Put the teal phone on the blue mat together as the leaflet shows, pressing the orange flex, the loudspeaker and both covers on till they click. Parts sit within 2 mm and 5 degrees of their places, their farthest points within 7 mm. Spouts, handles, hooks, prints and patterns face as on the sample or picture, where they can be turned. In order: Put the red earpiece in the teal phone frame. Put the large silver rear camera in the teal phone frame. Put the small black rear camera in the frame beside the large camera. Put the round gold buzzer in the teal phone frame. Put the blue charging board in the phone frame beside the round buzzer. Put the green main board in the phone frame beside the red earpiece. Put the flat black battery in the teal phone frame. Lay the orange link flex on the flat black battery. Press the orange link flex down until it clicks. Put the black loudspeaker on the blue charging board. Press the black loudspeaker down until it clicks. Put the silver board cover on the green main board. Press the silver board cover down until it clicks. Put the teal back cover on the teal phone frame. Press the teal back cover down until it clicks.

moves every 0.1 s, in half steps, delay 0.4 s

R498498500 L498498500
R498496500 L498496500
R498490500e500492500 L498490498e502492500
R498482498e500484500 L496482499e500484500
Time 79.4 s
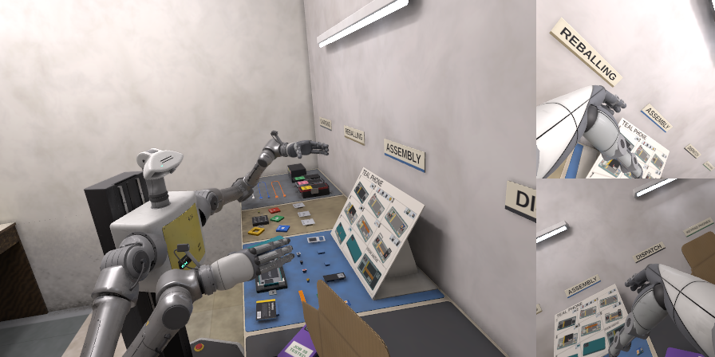C516 R486602426559524577578460452104t509490633i525612635m507613635r489613631e381658365 L535576576531511406405507470104t509510633i525388635m507387635r489387631e444635655

R498474498e500476502 L496474499e500474500
R496468501e500470502 L496466501e500468500
R498458500e500460500 L498458500e502458500
R498452500e502454500 L498452500e502454500
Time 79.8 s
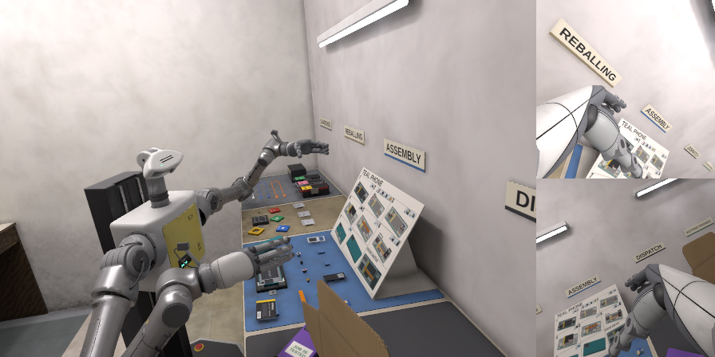C516 R486599426559524577578460452104t509490633i525612635m507613635r489613631e381656365 L535574576531511405405506470104t509510633i525388635m507387635r489387631e444633655

R498446500e503450497 L498446500e502448502
R498444498e505448497 L498442500e504446501
R498446498e503450497 L496446499e504448501
R498452500e502454500 L496452499e502454500
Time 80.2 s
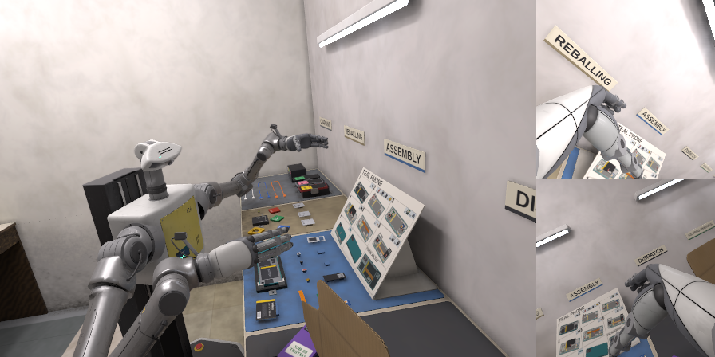C516 R486592426559524577578460452104t509490633i525612635m507613635r489613631e381648365 L535566576531511405405506470104t509510633i525388635m507387635r489387631e444625655

R496454501e502456500 L498454500e500454500
R496456501e500458500 L498456500e500456500
R498456498e500458500 L498456500e500456500
R498458498e500460502 L498456500e500458500
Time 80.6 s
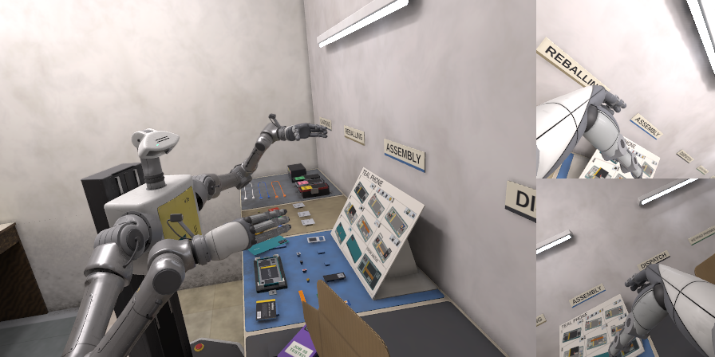C516 R486581426559524577578460452104t509490633i525612635m507613635r489613631e381637365 L535555576531511405405506470104t509510633i525388635m507387635r489387631e444614655

R498456500e502458500 L498456500e502458500
R498458500e502458500 L496456501e502458500
R498458500e500460500 L496458501e500458500
R496456499e500458502 L496456499e500456500
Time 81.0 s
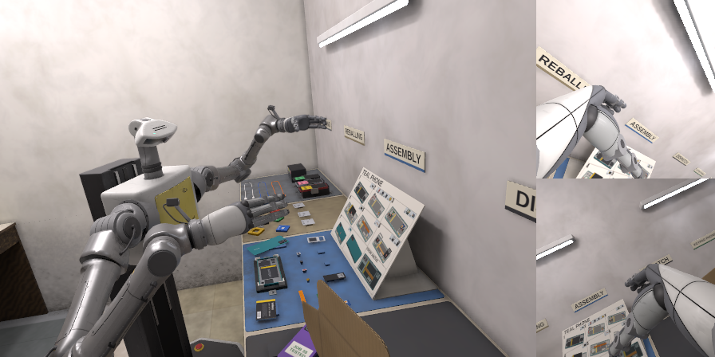C516 R486570426559524577578460452104t509490633i525612635m507613635r489613631e381628365 L535545576531511405405506470104t509510633i525388635m507387635r489387631e444605655

R496456501e500458502 L498454498e502456500
R498454500e502456500 L498454500e502456500
R498456500e502458500 L498456500e500458500
R498454498e502458500 L496454501e500456500
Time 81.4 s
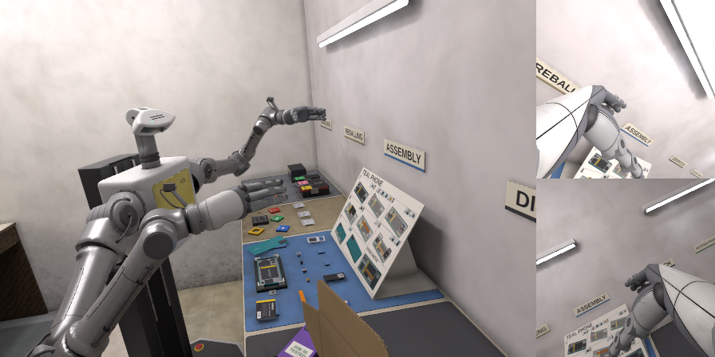C516 R486563426559524577578460452104t509490633i525612635m507613635r489613631e381619365 L535537576531511405405506470104t509510633i525388635m507387635r489387631e444596655

R496458499e500460502 L496456499e500458500
R496456501e500458500 L496456499e502456500
R498456500e502456500 L498456500e502456500
R498454500e502456500 L498454500e502456500
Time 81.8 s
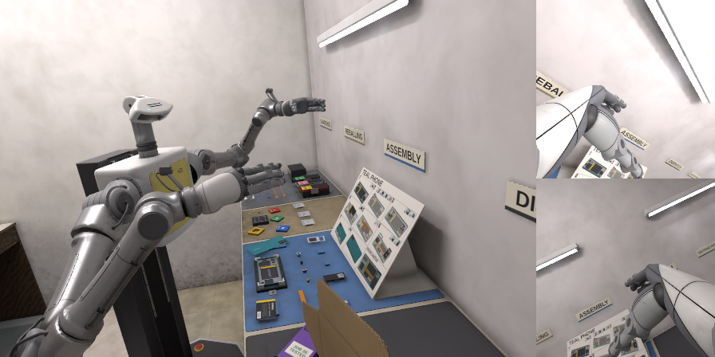C516 R486553426559524577578460452104t509490633i525612635m507613635r489613631e381610365 L535528576531511405405506470104t509510633i525388635m507387635r489387631e444587655

R498454498e502456500 L498452500e502454500
R498456498e502458500 L496456501e500456500
R498460500e500462500 L496460501e500460500
R496456501e502458500 L496456499e502458500
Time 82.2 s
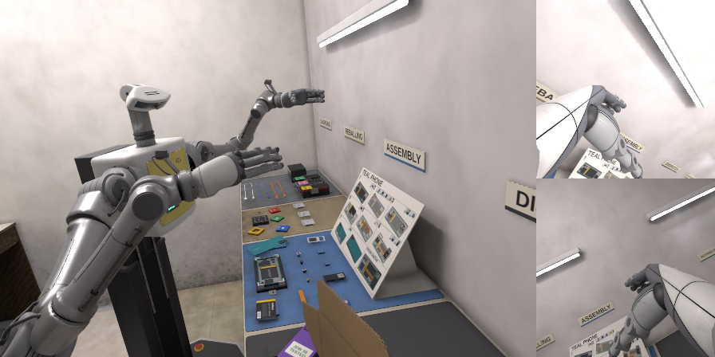C516 R486543426559524577578460452104t509490633i525612635m507613635r489613631e381601365 L535517576531511405405506470104t509510633i525388635m507387635r489387631e444578655

R496458501e502460500 L498456498e502458500
R498460498e500462502 L498460500e502460500
R498460498e500462502 L498460500e500460500
R496460501e500460502 L496460501e500460500
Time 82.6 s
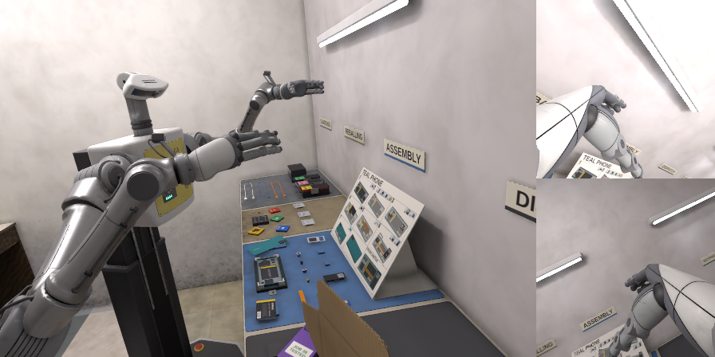C516 R486535426559524577578460452104t509490633i525612635m507613635r489613631e381592365 L535510576531511405405506470104t509510633i525388635m507387635r489387631e444569655

R496466501e498466502 L496464499e498464500
R498472500e497472505 L496472499e498472498
R498480500e498482502 L496482499
L498490500
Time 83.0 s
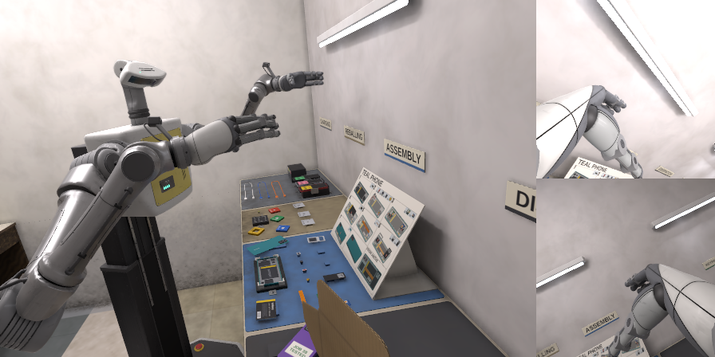C516 R486527426559524577578460452104t509490633i525612635m507613635r489613631e381584365 L535501576531511405405506470104t509510633i525388635m507387635r489387631e444561655

hold
hold
hold
hold
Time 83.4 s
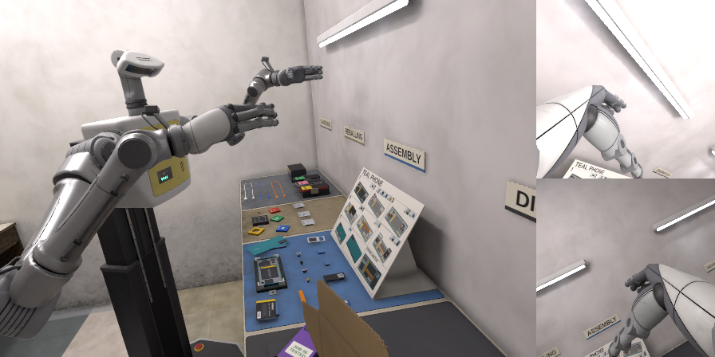C516 R486524426559524577578460452104t509490633i525612635m507613635r489613631e380579365 L535498576531511405405506470104t509510633i525388635m507387635r489387631e444557655

B500499501
B500492505
B500480511
B501467519
B502456526
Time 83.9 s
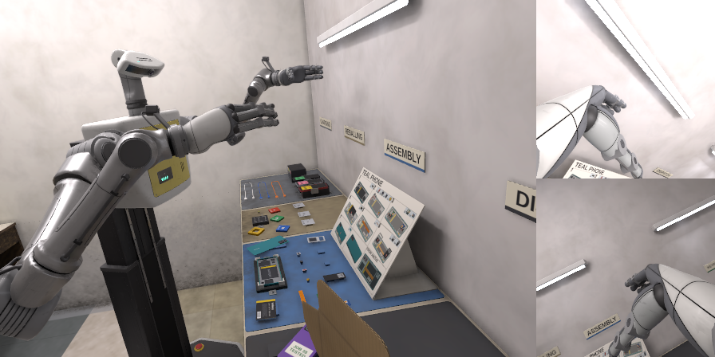C516 R486523426559524577578460452104t509490633i525612635m507613635r489613631e381579365 L535498576531511406405506470104t509510633i525388635m507387635r489387631e444557655

B502446531
B502440535
B503435538
B503434539
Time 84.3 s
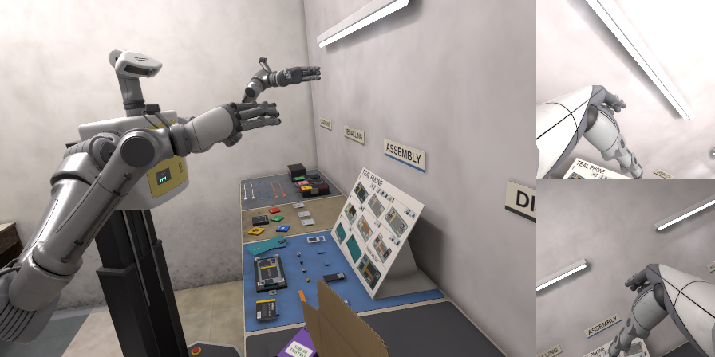C516 R487523422556524579580459456104t509490633i525612635m507613635r489613631e385580354 L530498574535510407406506466104t509510633i525388635m507387635r489387631e434556646

B503434539
R498498498 B503438537
B503443533
B502452528
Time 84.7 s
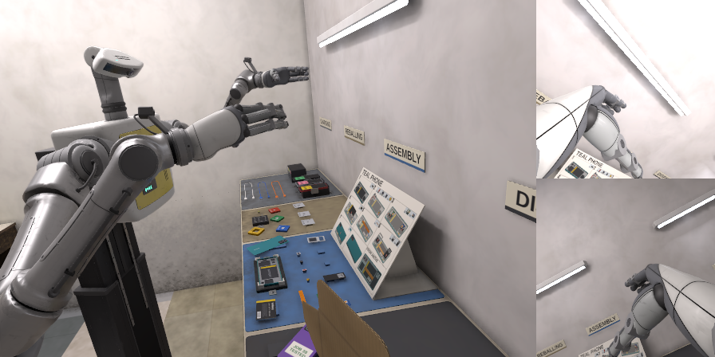C516 R490523407548524585584460464104t509490633i525612635m507613635r489613631e397579329 L517497563544511411410507456104t509510633i525388635m507387635r489387631e413557625

B501462522
B500473516
B500486508
hold
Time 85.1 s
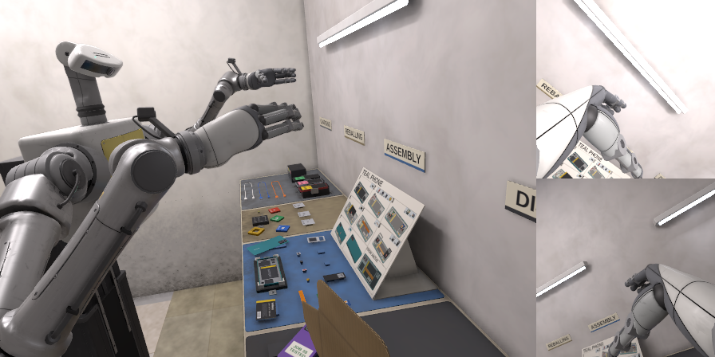C516 R495523394539524589587460473104t509490633i525612635m507613635r489613631e410579308 L506497552553511416415507447104t509510633i525388635m507387635r489387631e397557604

hold
hold
hold
hold
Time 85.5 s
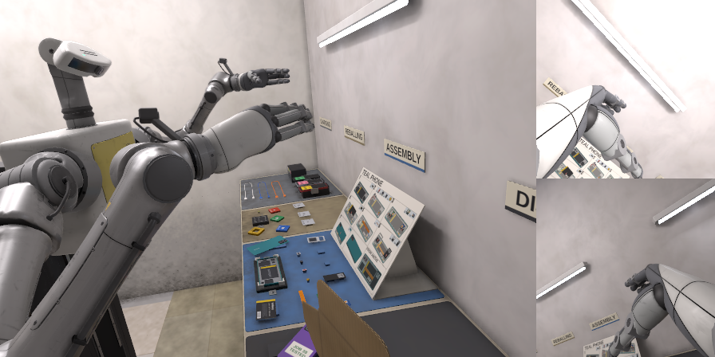C516 R498523389535524591588460476104t509490633i525612635m507613635r489613631e414579302 L502497547557511418418507444104t509510633i525388635m507387635r489387631e392557598

hold
hold
hold
hold
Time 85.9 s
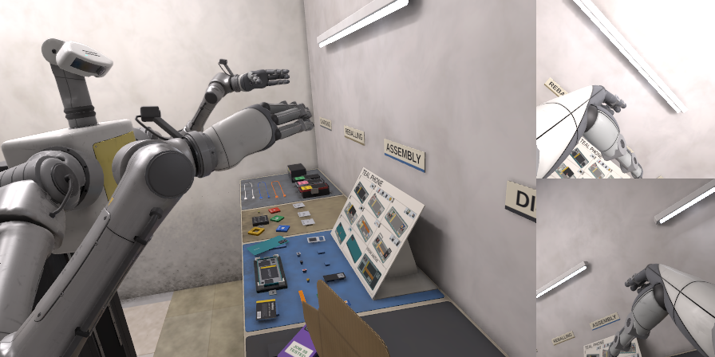C516 R498523390535524590588460476104t509490633i525612635m507613635r489613631e414579302 L502498549556511418417506444104t509510633i525388635m507387635r489387631e392557598

E511502
E535505
E565510
E586512
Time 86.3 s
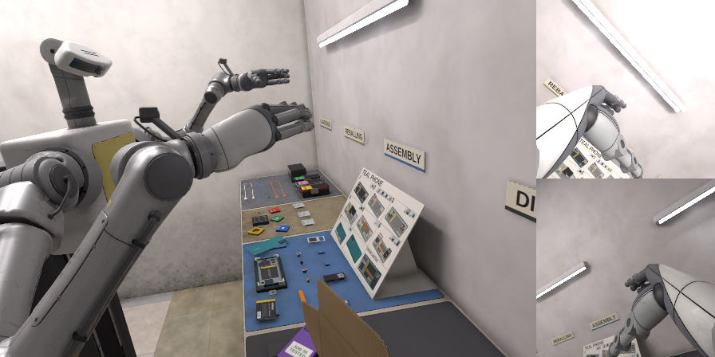C516 R498523390535524590588460476104t509490633i525612635m507613635r489613631e414579302 L502498548556511418417506444104t509510633i525388635m507387635r489387631e392556598

E585512
E562509
hold
hold
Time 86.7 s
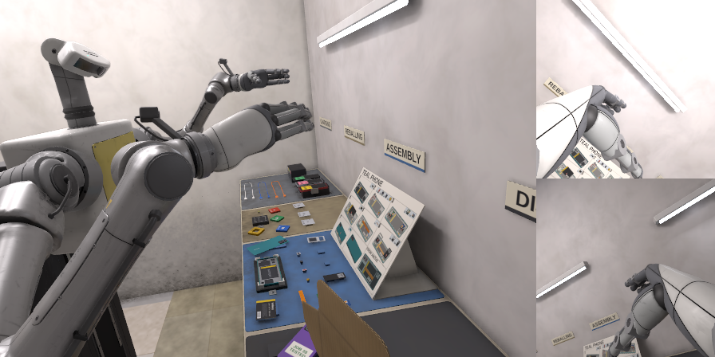C516 R498523390535524590588460476104t509490633i525612635m507613635r489613631e414579302 L502498548556511418417506444104t509510633i525388635m507387635r489387631e392556598

hold
hold
hold
hold
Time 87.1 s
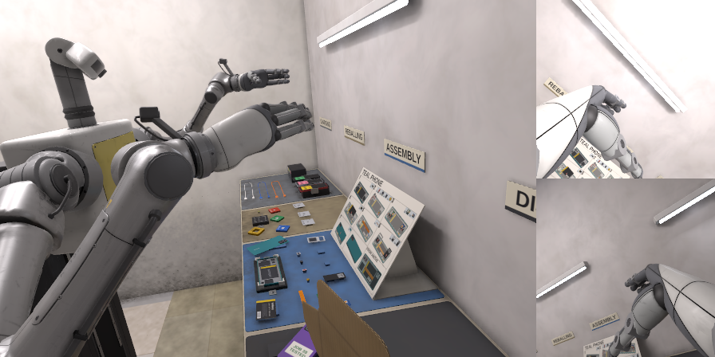C516 R498523390535524590588460476104t509490633i525612635m507613635r489613631e414579302 L502498548556511418417506444104t509510633i525388635m507387635r489387631e392556598

hold
Li499500500m500504500
Li497500500m499525496r499517501
Li494500500m499554477r499546491
Li493500500m500557458r500567460
Lm501537453r501551443
Lm501514470r502523451
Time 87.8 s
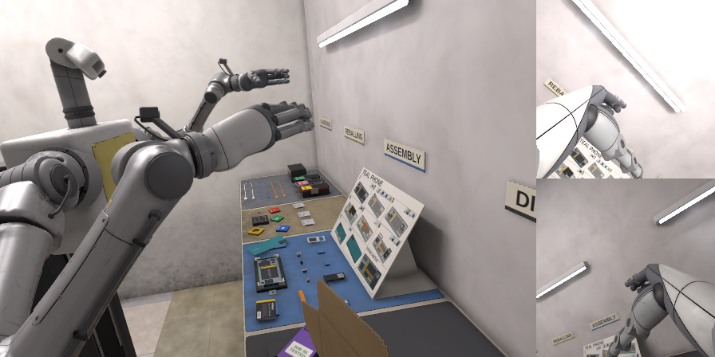C516 R498523390535524590588460476104t509490633i525612635m507613635r489613631e414579302 L502498548556511418417506444103t509510633i524387635m506395635r488390632e392556598

Lm501504488r501503476
Lm500502494r501500492
Lr500500498
L499500497
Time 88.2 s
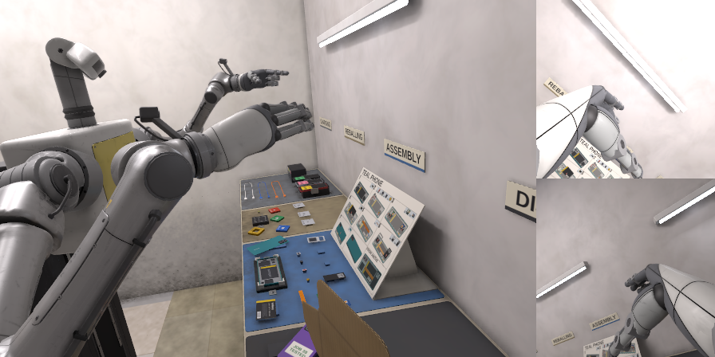C516 R498523390535524590588460476104t509490633i525612635m507613635r489613631e414579302 L502498548556511418417506444074t509510633i517389635m506451587r489457579e392556598

L503508495501500503500
L509520491502500505500e510502499
L519536486502500508500e515508497
L528550479506500510500e523510496
